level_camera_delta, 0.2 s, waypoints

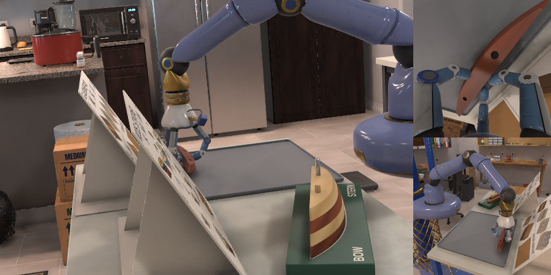R -96 411 1567, -1 100 -1, -98 -1 -19, 28, tips 0 -30 133, 13 12 129, -14 12 129. Base. Camera 441, -2 22 97, 100 9 0

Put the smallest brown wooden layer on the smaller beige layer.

R504486494500500498485t500510496i498495498m502495498 B500500500
